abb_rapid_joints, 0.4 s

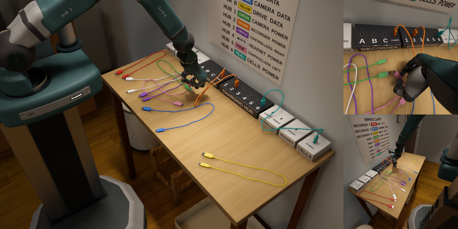R joints -85 57 92 17 43, 79 557 55, -43 -21 -88, 61 65 -45, 2, tips 17 34 106, 18 58 108, 6 45 63. Torso joints 699. Base. Camera 960 -44 897, -63 37 -68, 54 84 -5
MoveAbsJ [-84.6,57.3,92.3,17.3,42.6], vmax, fine, tool0;
g_MoveTo 2.2;
Set_thumb [17.4,34.5,106.1];
Set_index [18.2,58.3,107.9];
Set_middle [6.5,45.0,62.6];
Set_torso [698.6];
Set_base [0.0,0.0,0.0];

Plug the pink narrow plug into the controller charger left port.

MoveAbsJ [-84.1,57.3,93.7,8.8,26.0], vmax, fine, tool0;
g_MoveTo 0.0;
Set_thumb [18.4,41.5,103.1];
Set_index [19.6,50.4,103.5];
Set_middle [6.5,44.3,63.1];
